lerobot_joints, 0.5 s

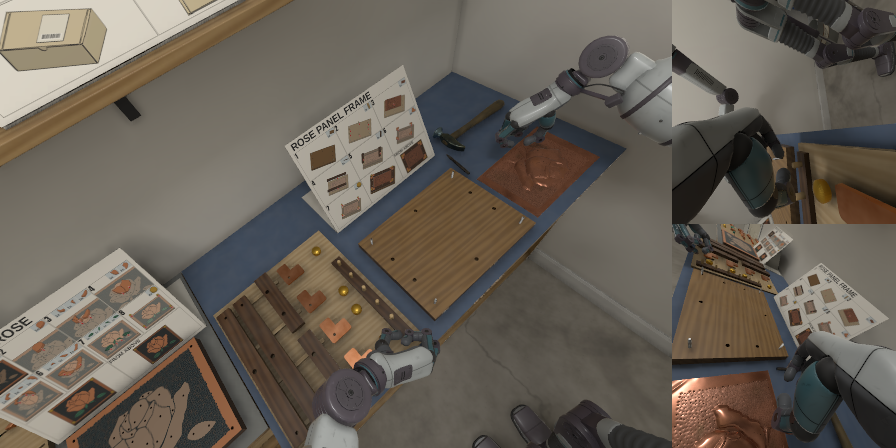R joints 35 38 -13 87 69 -80 -48, 685 -345 908, 0 0 -100, 52 85 0, 11, tips 25 36 133, 26 80 135, 9 55 93. L joints 26 69 -52 114 120 -36 -145, 463 208 855, 61 -45 -65, 60 80 1, 9, tips 24 -38 133, 26 -78 135, 8 -55 93. Torso joints 557. Base. Camera 341 328 1607, 52 -16 -84, -52 -84 -16
{"right_j1.pos": 35.2, "right_j2.pos": 38.1, "right_j3.pos": -13.3, "right_j4.pos": 87.5, "right_j5.pos": 69.1, "right_j6.pos": -80.1, "right_j7.pos": -47.9, "right_grip.pos": 10, "right_thumb_x.pos": 24.5, "right_thumb_y.pos": 35.5, "right_thumb_z.pos": 133.0, "right_index_x.pos": 26.3, "right_index_y.pos": 80.2, "right_index_z.pos": 135.3, "right_middle_x.pos": 8.7, "right_middle_y.pos": 54.5, "right_middle_z.pos": 92.8, "left_j1.pos": 25.7, "left_j2.pos": 69.2, "left_j3.pos": -51.7, "left_j4.pos": 114.4, "left_j5.pos": 119.8, "left_j6.pos": -36.1, "left_j7.pos": -144.8, "left_grip.pos": 7, "left_thumb_x.pos": 24.2, "left_thumb_y.pos": -37.5, "left_thumb_z.pos": 133.2, "left_index_x.pos": 26.3, "left_index_y.pos": -78.5, "left_index_z.pos": 135.1, "left_middle_x.pos": 8.3, "left_middle_y.pos": -54.6, "left_middle_z.pos": 93.2, "t1.pos": 556.9, "forward.pos": 0.0, "left.pos": 0.0, "turn_left.pos": 0.0}

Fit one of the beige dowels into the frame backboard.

{"right_j1.pos": 35.2, "right_j2.pos": 38.1, "right_j3.pos": -13.3, "right_j4.pos": 87.5, "right_j5.pos": 69.1, "right_j6.pos": -80.1, "right_j7.pos": -47.9, "right_grip.pos": 10, "right_thumb_x.pos": 24.7, "right_thumb_y.pos": 36.0, "right_thumb_z.pos": 132.5, "right_index_x.pos": 26.3, "right_index_y.pos": 81.0, "right_index_z.pos": 135.3, "right_middle_x.pos": 9.1, "right_middle_y.pos": 54.6, "right_middle_z.pos": 92.7, "left_j1.pos": 24.9, "left_j2.pos": 66.8, "left_j3.pos": -51.6, "left_j4.pos": 111.7, "left_j5.pos": 119.6, "left_j6.pos": -36.6, "left_j7.pos": -146.7, "left_grip.pos": 7, "left_thumb_x.pos": 24.2, "left_thumb_y.pos": -37.1, "left_thumb_z.pos": 132.9, "left_index_x.pos": 26.1, "left_index_y.pos": -78.0, "left_index_z.pos": 135.6, "left_middle_x.pos": 8.3, "left_middle_y.pos": -54.7, "left_middle_z.pos": 93.5, "t1.pos": 556.8, "forward.pos": -0.1, "left.pos": 0.1, "turn_left.pos": 0.0}
